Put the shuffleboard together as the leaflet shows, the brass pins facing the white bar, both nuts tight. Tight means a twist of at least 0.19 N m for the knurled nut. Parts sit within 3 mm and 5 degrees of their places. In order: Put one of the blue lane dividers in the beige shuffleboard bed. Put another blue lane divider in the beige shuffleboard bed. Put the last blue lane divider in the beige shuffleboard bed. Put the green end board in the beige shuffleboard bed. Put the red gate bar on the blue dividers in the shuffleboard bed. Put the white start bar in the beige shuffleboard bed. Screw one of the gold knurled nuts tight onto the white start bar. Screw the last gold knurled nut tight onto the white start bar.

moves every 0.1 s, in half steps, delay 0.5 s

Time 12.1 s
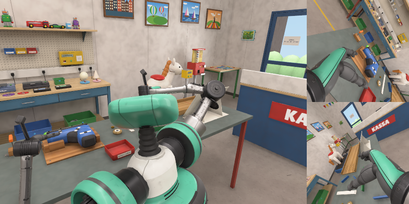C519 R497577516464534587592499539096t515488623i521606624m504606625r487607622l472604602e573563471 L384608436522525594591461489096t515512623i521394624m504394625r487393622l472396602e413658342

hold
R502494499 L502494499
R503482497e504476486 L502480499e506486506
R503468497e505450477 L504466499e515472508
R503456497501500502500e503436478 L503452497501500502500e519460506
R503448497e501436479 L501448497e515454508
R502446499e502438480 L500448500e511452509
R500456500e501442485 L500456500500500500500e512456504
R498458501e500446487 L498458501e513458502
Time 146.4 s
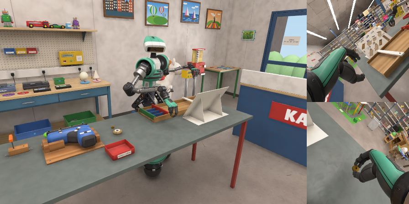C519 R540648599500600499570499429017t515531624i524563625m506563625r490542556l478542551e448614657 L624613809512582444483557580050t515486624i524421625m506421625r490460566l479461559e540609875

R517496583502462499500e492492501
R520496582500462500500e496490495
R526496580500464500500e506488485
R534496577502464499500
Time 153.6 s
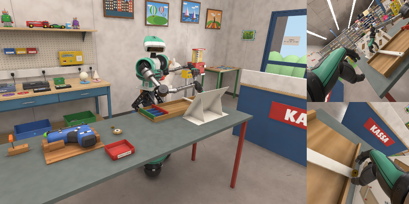C519 R623656704499600498587502550054t512509625i524578625m507577626r490541566l478539559e524620674 L623613808512582444483557580050t515486624i524421625m506421625r490460566l479461559e540609875

R518500473t495503499
R503500465t493501499
R491500465t493497500
R478500471
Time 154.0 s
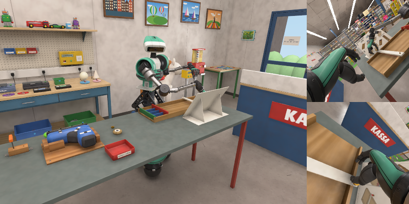C519 R627656709498600498587502550048t517514625i524578625m507577626r490541566l478539559e527619678 L624613809512582444483557580050t515486624i524421625m506421625r490460566l479461559e539609875

R469500483t496489501
R466502499t499487502
R469504514t503487502
R479502526t506490501
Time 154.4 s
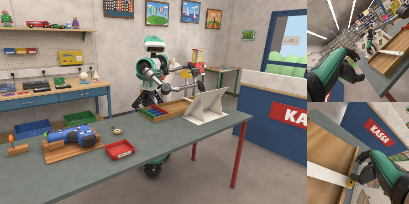C519 R631656706498600498587502550041t518521624i524578625m507577626r490541566l478539559e530617679 L624613809512582444483557580050t515486624i524421625m506421625r490460566l479461559e539609875

R492500532t507496501
R506500532t505500500
R518502523t502504500
R527500510t500506500
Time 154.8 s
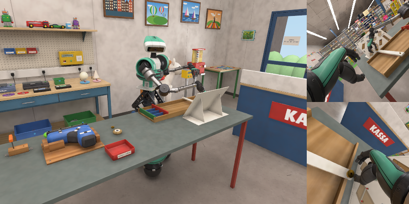C519 R626656701499600498587502550043t508520623i524578625m507577626r490541566l478539559e525619675 L624613808512582444483557580050t515486624i524421625m506421625r490460566l479461559e540609875

R529500499t499506500
R526500483t497507500
R518500471t495505499
R507500464t491503499
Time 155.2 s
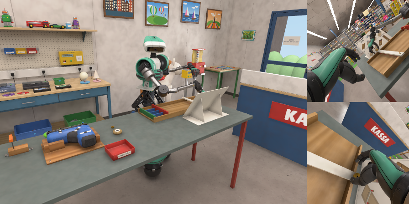C519 R624656707499600498587502550053t515509625i524578625m507577626r490541566l478539559e525621676 L624613809512582444483557580050t515486624i524421625m506421625r490460566l479461559e540609875

R493500465t491499499
R477502470t492495500
R468502481t494490501e474508473
R466500499t498487502
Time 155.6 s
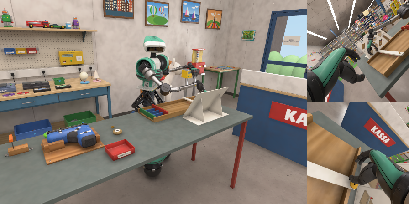C519 R629656708498600498587502550047t522515625i524578625m507577626r490541566l478539559e529618679 L623613809512582444483557580050t515486624i524421625m506421625r490460566l479461559e539609875

R468502512t502487502
R479502526t506490501
R492502532t508495501
R507500529t506499500
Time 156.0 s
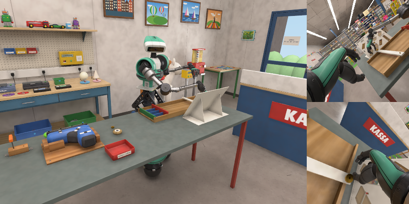C519 R629656702499600498587502550036t512526623i524578625m507577626r490541566l478539559e528618677 L624613809512582444483557580050t515486624i524421625m506421625r490460566l479461559e540609875

R518502523t504503500
R527500512t501506500
R529500499t500507500
R526498483t498507500
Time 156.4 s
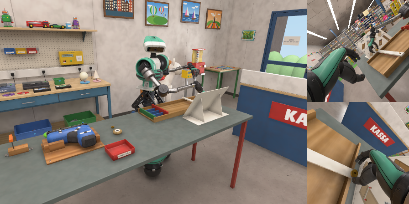C519 R624656703499600498587502550050t509513624i524578625m507577626r490541566l478539559e524620674 L624613808512582444483557580050t515486624i524421625m506421625r490460566l479461559e540609875

R518500471t495507499
R505500465t492504499
R493500465t491499499
R478502471t492495500
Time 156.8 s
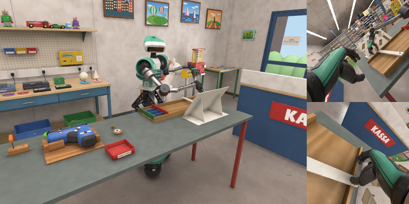C519 R627657709498600498587503550052t518510625i524578625m507577626r490541566l478539559e527619677 L624613809512582444483557580050t515486624i524421625m506421625r490460566l479461559e540609875

R468502481t494490501
R460500494t498487502
R459502505t502487502
R473502509t506490501
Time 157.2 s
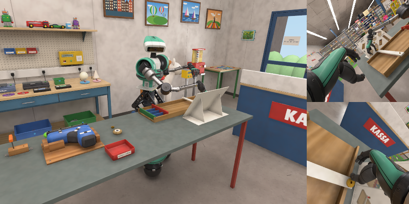C519 R631656706498600498587502550041t520521624i524578625m507577626r490541566l478539559e530617678 L624613809512582444483557580050t515486624i524421625m506421625r490460566l479461559e539609875

R490500503t505498501
Rt503502500
Rt502504500
hold
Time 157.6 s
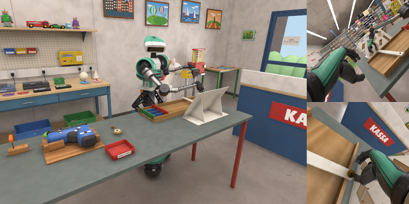C519 R626656701499600498587502550042t507520623i524578625m507577626r490541566l478539559e525619674 L624613808512582444483557580050t515486624i524421625m506421625r490460566l479461559e540609875

R503498503
R509498508501500502500
R508500516
R502500527
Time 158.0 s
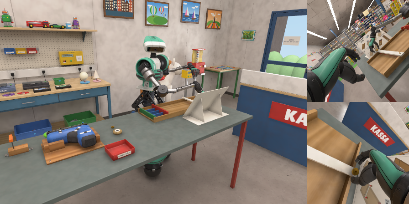C519 R622656702499600498587502550050t514513625i524578625m507577626r490541566l478539559e522620673 L624613809512582444483557580050t515486624i524421625m506421625r490460566l479461559e540609875

R507500529t501503500
R519500525t501505500
R528500514t500505500
R531502498t499506500
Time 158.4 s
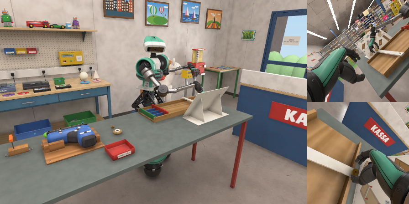C519 R623656703498600498587503550048t515515624i524578625m507577626r490541566l478539559e524620674 L624613808512582444483557580050t515486624i524421625m506421625r490460566l479461559e540609875

R526500483t498504500
R518500473t496502499
R503500465t495499499
R489500468t496497500
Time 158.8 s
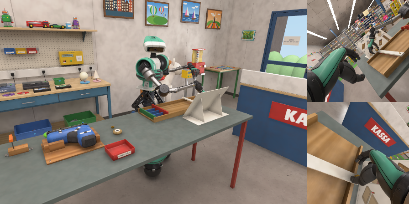C519 R625657708498600498587503550050t517513625i524578625m507577626r490541566l478539559e526619677 L623613808512582444483557580050t515486624i524421625m506421625r490460566l479461559e540609875

R477502476t496493500
R470500485t497489501
R466500499t500487501
R469502514t503487502
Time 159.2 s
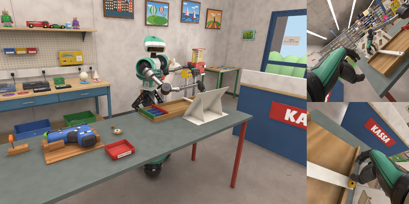C519 R631657706497600498587503550042t517521624i524578625m507577626r490541566l478539559e531616679 L624613809512582444483557580050t515486624i524421625m506421625r490460566l479461559e540609875

R478502528t506491501
R492500532t506497501
R507500529t504500500
R519502525t501504500
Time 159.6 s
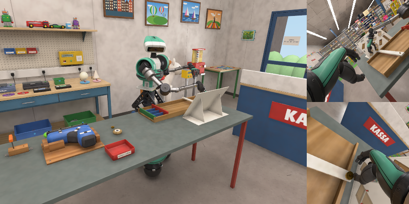C519 R628656701498600498587503550039t511524623i524578625m507577626r490541566l478539559e527618675 L624613809512582444483557580050t515486624i524421625m506421625r490460566l479461559e540609875

R527502512t500506500
R529500499t499506500
R526498483t497506500
R518498471t494505500
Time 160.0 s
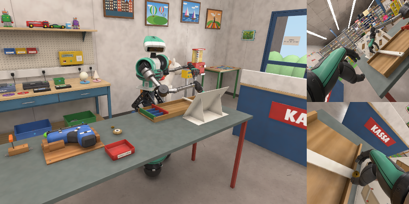C519 R623657705498600498587503550052t514510624i524578625m507577626r490541566l478539559e524620675 L623613808512582444483557580050t515486624i524421625m506421625r490460566l479461559e540609875

R507500464t491503499
R493500465t491499499
R477502470t492495500
R468502481t495491501
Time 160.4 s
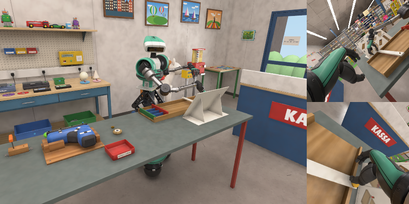C519 R628657709497600498587503550050t520513625i524578625m507577626r490541566l478539559e529618679 L624613809512582444483557580050t515486624i524421625m506421625r490460566l479461559e540609875

R466500499t499488501
R469500514t502488501
R479502526t506491501
R492502532t508495501
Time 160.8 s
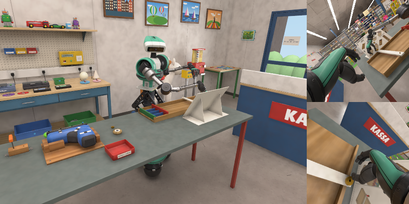C519 R631657705498600499587503550039t517523624i524578625m507577626r490541566l478539559e530617678 L624613809512582444483557580050t515486624i524421625m506421625r490460566l479461559e540609875

R507500529t506500501
R519500525t505502500
R527500512t502505500
R529500499t500506500
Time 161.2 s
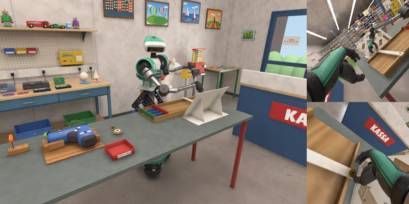C519 R625657701498600498587503550045t507517623i524578625m507577626r490541566l478539559e525619674 L624613808512582444483557580050t515486624i524421625m506421625r490460566l479461559e540609875

R524500484t498506500
R518500471
R513500456t492504499
R506500448t490499499
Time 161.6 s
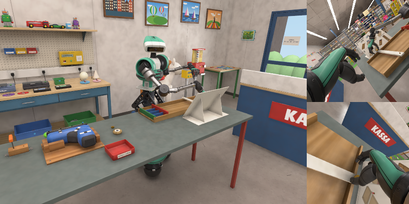C519 R625657708498600498587503550053t516510625i524578625m507577626r490541566l478539559e526620677 L624613809512582444483557580050t515486624i524421625m506421625r490460566l479461559e540609875

R481502456t491495500
R458500476t497495500
R453498505t501497501
R459498524
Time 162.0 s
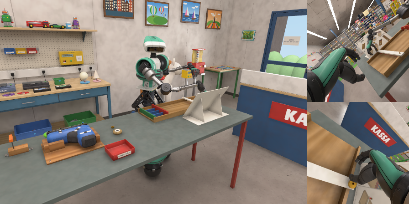C519 R630657707497600499587503550044t523519624i524578625m507577626r490541566l478539559e530617679 L623613809512582444483557580050t515486624i524421625m506421625r490460566l479461559e539609875

R478500522
Rt501500500
R500500500
hold
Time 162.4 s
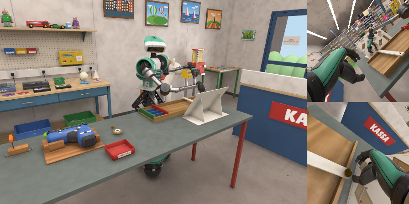C519 R627657699498600498587503550045t512517624i524578625m507577626r490541566l478539559e527618675 L624613808512582444483557580050t515486624i524421625m506421625r490460566l479461559e540609875

R500498500
R506500504
R511500509
R508500516
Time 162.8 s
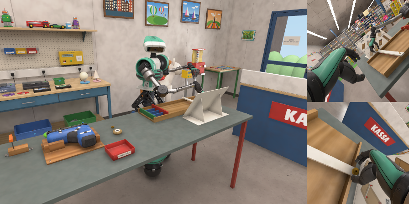C519 R622657702498600498587503550047t514516625i524578625m507577626r490541566l478539559e522621673 L624613809512582444483557580050t515486624i524421625m506421625r490460566l479461559e540609875

R504500526
R510500530t501503500
R524498528t501506500
R541498516t501507500
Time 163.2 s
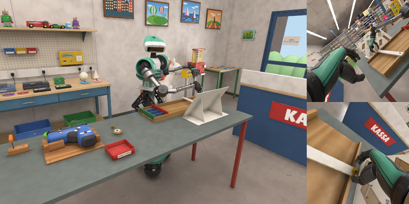C519 R622657702498600498587503550047t515516624i524578625m507577626r490541566l478539559e523621674 L624613808512582444483557580050t515486624i524421625m506421625r490460566l479461559e540609875

R549500503t499508500
R537500473t497506499
R515500451t498501500
R483498447t499498500
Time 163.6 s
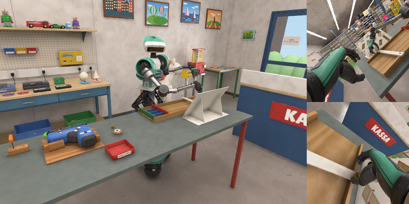C519 R624657707497600498587503550052t515511625i524578625m507577626r490541566l478539559e525620676 L623613808512582444483557580050t515486624i524420625m506421625r490460566l479461559e540609875

R457496459
R447498492e455522464
R452498520
R471500522
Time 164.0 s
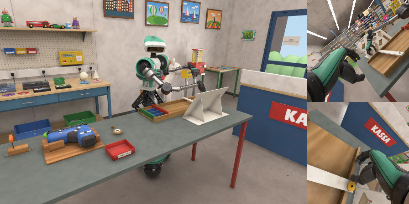C519 R633657707497600498587503550045t516518625i524578625m507577626r490541566l478539559e532616681 L624613809512582444483557580050t515486624i524421625m506421625r490460566l479461559e539609875

hold
hold
hold
R496498495t500503500i500497500m500497500
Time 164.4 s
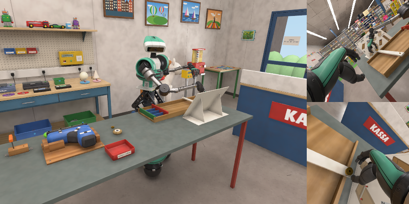C519 R626657699498600498587502550046t515516625i524578625m507577626r490541566l478539559e525619674 L624613808512582444483557580050t515486624i524421625m506421625r490460566l479461559e540609875

R492498494t500505500i500495500m500494500
R492500494t500505500i500495500
R494500496500494500500t500505500i500495500m500494500
R497500497500462500500t500505500i500495500
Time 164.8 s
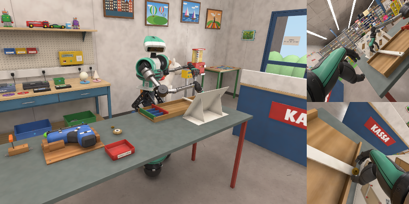C519 R622657702498600498587503550046t515516625i524578625m507577626r490541566l478539559e522620673 L624613809512582444483557580050t515486624i524421625m506421625r490460566l479461559e540609875

R499500498500428500500t501507499m499496499r500500499
R500500500501410502500t500501500i500498500m500499500r500499500
R501500502501414502500t500501500
R501498502502446499500t500499500m500501500
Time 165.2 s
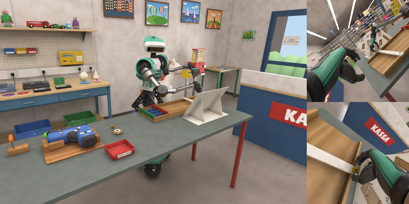C519 R621657701498600498587503550038t515520625i524574625m507572626r490541566l478539559e521621672 L624613809512582444483557580050t515486624i524421625m506421625r490460566l479461559e540609875

hold
hold
R497498499500500500500t500502500i500497500m500497500
Rt500504500i500495500m500495500
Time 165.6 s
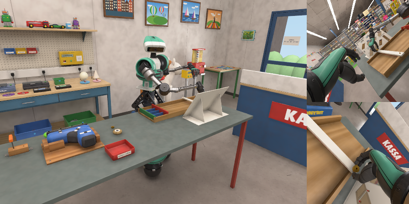C519 R620657701497600498556503583027t515526624i524569625m506568625r490540566l478539559e528615674 L624613808512582444483557580050t515486624i524421625m506421625r490460566l479461559e540609875

Rt500504500i500495500
Rt500504500i500495500m500495500
Rt500499500i500495500m500495500
Ri500495500m500495500
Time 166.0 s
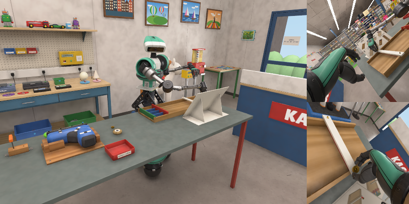C519 R620657701498600499535502594029t515525624i524569625m506569625r490540566l478539559e534610677 L624613809512582444483557580050t515486624i524421625m506421625r490460566l479461559e540609875

R500500500500506500500t500506499i499497499m500498499
R499502498498536501500t501518495i499494497m500495497r500501498l501500499
R499502498498568501500t503529491i498490496m499491495r500500497l501500497
R499498498499584498500t504530489i498487495m499489494
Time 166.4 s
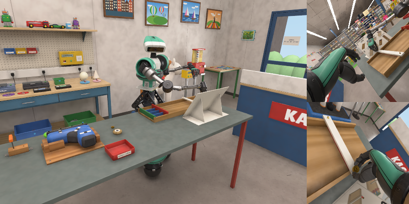C519 R620657701498600499534502594022t515527624i524564625m506564625r490540566l478539559e534610677 L624613808512582444483557580050t515486624i524421625m506421625r490460566l479461559e540609875

R500498500499586498500m499488494r500500497
R500500500499586498500i497485495m500487495r500500497l501500498
R500500500499586498500l501501498
R501500502500588500500r500500497l500501498
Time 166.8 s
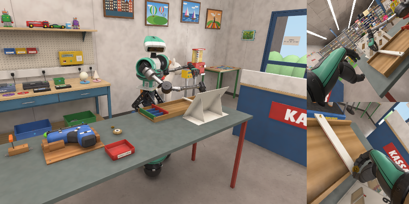C519 R620657701497600498551504586018t514529624i524562625m506562625r490540565l479539559e531612675 L624613809512582444483557580050t515486624i524421625m506421625r490460566l479461559e540609875

R500500500500582500500
R500500500497552499500t510527490m499486493r500501497l500500498
hold
Rt512527489i498487495m499484492r500501498l500501498
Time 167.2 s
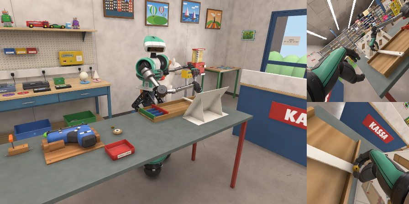C519 R620657701498600498593503538016t513531624i524562625m506562625r490540561l479539555e521621671 L624613809512582444483557580050t515486624i524421625m506421625r490460566l479461559e540609875

R501500496501500502500
hold
Rt504526490i497489496r500501499l500501499
R499498496500504500500
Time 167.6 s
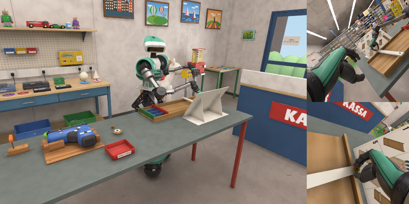C519 R620657701498600498600501493016t510530624i524560625m507563626r490540559l479540554e519625675 L624613809512582444483557580050t515486624i524421625m506421625r490460566l479461559e540609875

R498500494500516500500
R499500492500532500500r499501499
R499500492498554501500
R498502492498564501500
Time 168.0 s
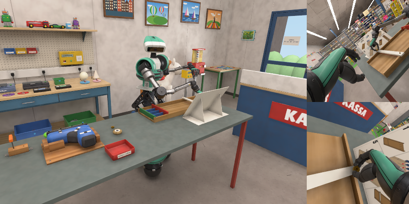C519 R620657701498600498600502492015t517531624i525559625m507563625r490541557l478541552e519625676 L624613809512582444483557580050t515486624i524421625m506421625r490460566l479461559e540609875

R498500492498544501500
R497500490499518503500
hold
hold
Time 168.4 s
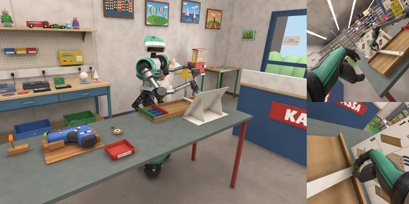C519 R621657701498600499597501475015t516531624i524559625m507563625r490542556l478542551e519626677 L624613809512582444483557580050t515486624i524421625m506421625r490460566l479461559e540609875

R497500497500500500500t508527489i498490496m498482492r500501500
hold
hold
hold
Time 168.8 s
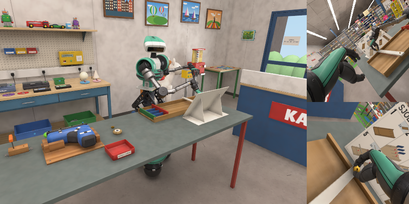C519 R621657701499600498588500452015t513531624i524558625m507564625r490542556l478542551e522627683 L624613809512582444483557580050t515486624i524421625m506421625r490460566l479461559e540609875

R499498498500500500500
Rt509527490
hold
hold
R500500500500500500500
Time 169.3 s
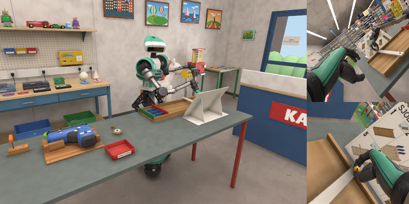C519 R621657701499600498588500452015t514531624i524558625m507564625r490543556l478542551e522627683 L624613809512582444483557580050t515486624i524421625m506421625r490460566l479461559e540609875

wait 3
Rt507522492i498493497m498485493
R498500494501504502500t503509498i499497499m499494498
R497500490499506503500t500499500i500501500m501500500
R497500490499504503500t500499500i500501500m501501500
Rt500499500i500502500m500502500
Rt500499500i500501500m500502500
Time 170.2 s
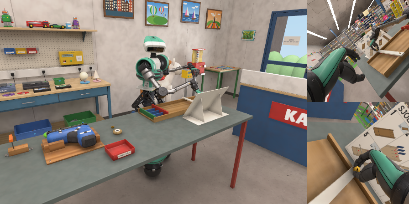C519 R621657702499600498588500453015t515531624i524558624m507564625r490543556l478542551e522627683 L624613809512582444483557580050t515486624i524421625m506421625r490460566l479461559e540609875

Rt500496500i500505500m500505500r500500501l500500501
Rt500490500i500513500m500510500r500497503l501498503
R497500499i500514500m499507500r500498506l501497504
Rt500495500i499509500r500499504l500499504
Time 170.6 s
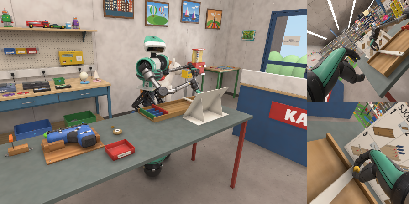C519 R621657701498600498587501451019t515528625i524560625m507565626r490543556l478542551e522627683 L624613809512582444483557580050t515486624i524421625m506421625r490460566l479461559e540609875

Ri499502500r500500503l500499502
Rt500501500r500500502l500500502
Rr500500502
R500498500r500500502l501500502
